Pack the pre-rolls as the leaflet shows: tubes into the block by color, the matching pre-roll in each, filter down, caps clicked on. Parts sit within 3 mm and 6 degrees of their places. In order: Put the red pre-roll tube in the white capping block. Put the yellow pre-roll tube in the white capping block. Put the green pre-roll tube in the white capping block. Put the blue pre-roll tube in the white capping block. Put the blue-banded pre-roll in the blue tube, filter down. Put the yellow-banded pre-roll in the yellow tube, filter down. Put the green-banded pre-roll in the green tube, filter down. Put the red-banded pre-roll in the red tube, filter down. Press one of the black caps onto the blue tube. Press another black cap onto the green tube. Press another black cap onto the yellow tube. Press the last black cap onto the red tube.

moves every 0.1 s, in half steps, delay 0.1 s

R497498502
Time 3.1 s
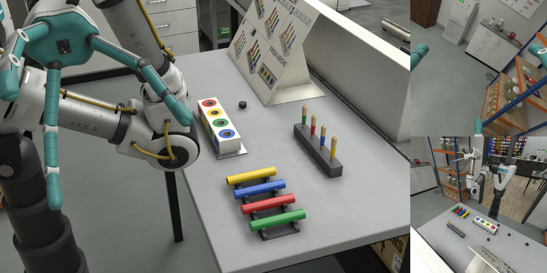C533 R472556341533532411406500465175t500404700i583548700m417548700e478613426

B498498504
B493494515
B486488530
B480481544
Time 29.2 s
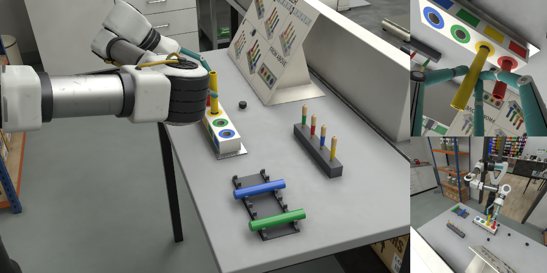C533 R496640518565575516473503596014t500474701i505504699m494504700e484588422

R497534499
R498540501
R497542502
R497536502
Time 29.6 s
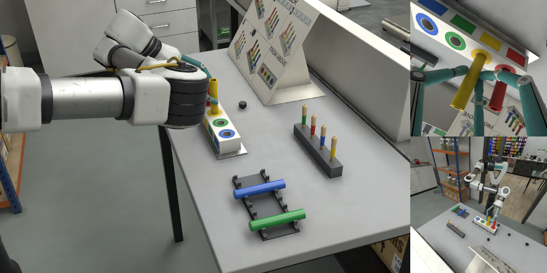C533 R496645518565575516473503596014t500474701i505504699m494504700e484589422

R496528500
hold
hold
hold
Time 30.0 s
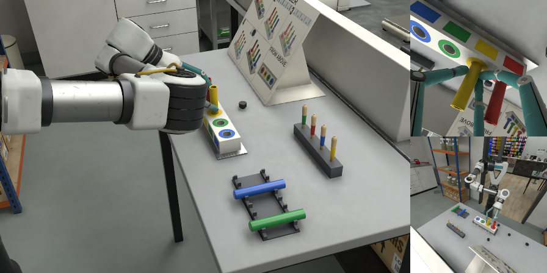C533 R496650518565575516473503596014t500474701i505504699m494504700e483592422

hold
hold
Rt500494500i500499500m501499499
Rm501498498
Rt500495499
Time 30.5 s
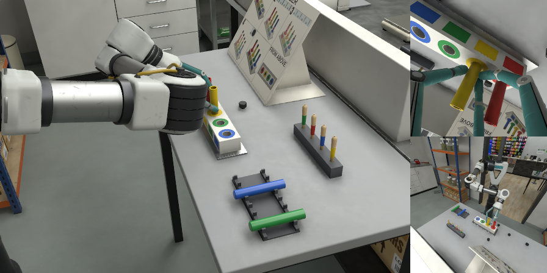C533 R496650518565575516473503596015t500471701i506503699m494503700e483592422

Rt500495499m501499500
Rt500495499m500500501
Rt500495499
Rt500496499
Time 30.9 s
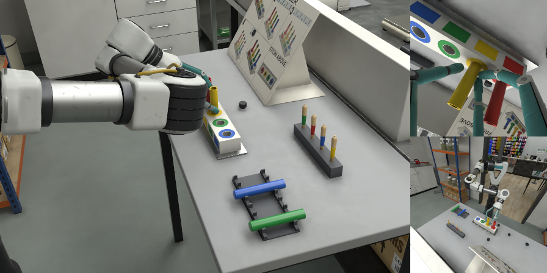C533 R496650518565575516473503596020t500464700i506503700m494503699e483592422

Rt500498500
hold
hold
R481488500
R466476495501504502500
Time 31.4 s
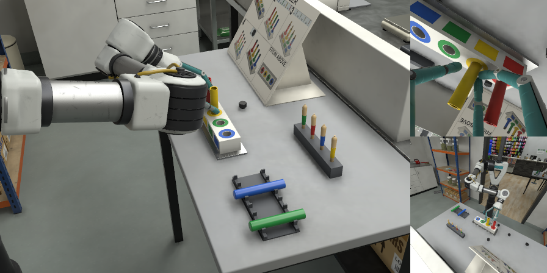C533 R496650518565575516473503596022t500462700i506503700m494503700e483592422

R466462479516522514500
R478454457529546527500
R501454431542568537500e518528439
R522462408547582544500e529518415
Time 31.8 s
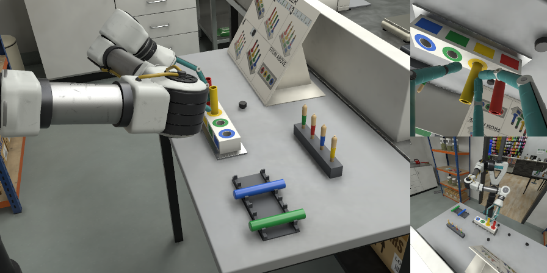C533 R492645514560579514487492599022t500462700i506503700m494503700e483593421

R536470392548592546500e544488394
R544476382543596546500e553456382
R550480376540600545500e546460374
R552484373536602546500e535468372
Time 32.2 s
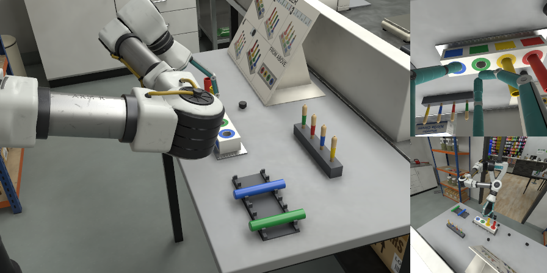C533 R497641497545589510539470587022t500462700i506503700m494503700e489593406

R554490372530606545500m500501500e526474368
R557492369525608543500e515484370
R559496368519610542500e506490378
R561498367516610540500e499496385
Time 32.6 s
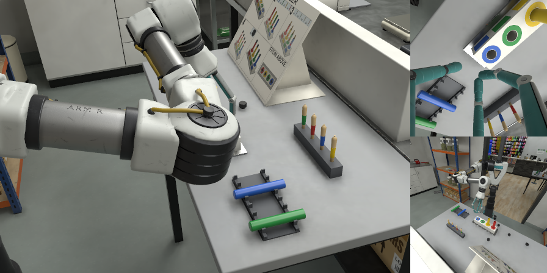C533 R505640476527596505586474545022t500462700i506503700m494503700e494588386

R562502366509612537500e494496388
R564504365504612536500e491492399
R563508363499612536500
R566510364494612535500
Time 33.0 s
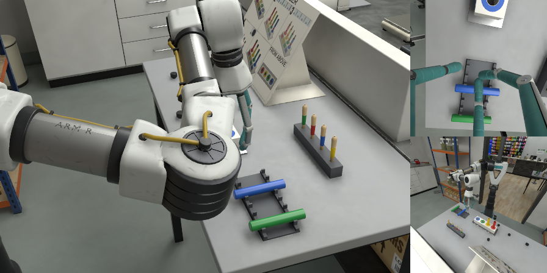C533 R514641455507600500599493485022t500462700i506503700m494504700e493587368

R565514362488612534500
R566518364481612531500
R562524369476608529500e492476453
R557528377474602526500e498470466
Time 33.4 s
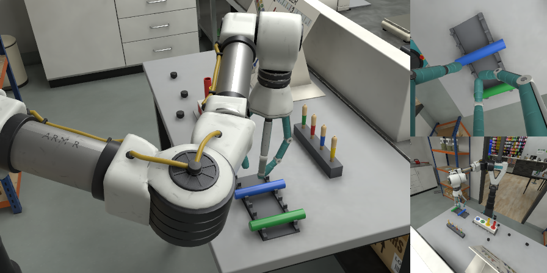C533 R523644433487599496572506431022t500462700i506503700m494504700e491586356

R550530395473588521500
R538532417477570517500
R522522448485544510500
R509512473
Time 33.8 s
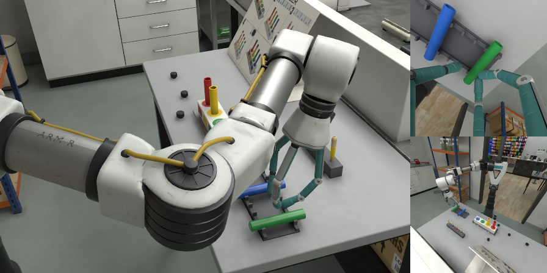C533 R530649416472596492532502405022t500462700i506503700m494504700e491583351

hold
hold
hold
hold
R498516501
